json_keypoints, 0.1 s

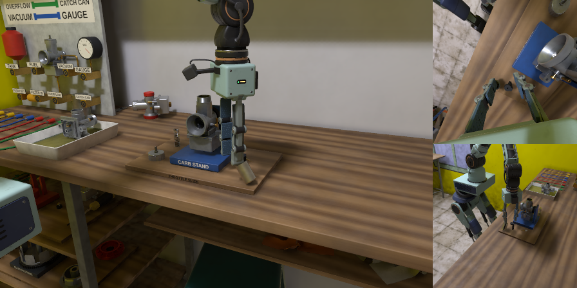R 439 -267 75, 0 0 -100, 72 70 0, 48. Camera -167 -513 328, 85 40 -34, 42 -91 -2
{"arm": {"points": [438.8, -267.7, 194.7, 414.7, -291.1, 74.6, 463.2, -243.9, 74.7]}}

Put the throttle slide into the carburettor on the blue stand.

{"arm": {"points": [436.3, -270.8, 195.7, 413.5, -295.5, 75.6, 459.3, -245.6, 75.7]}}
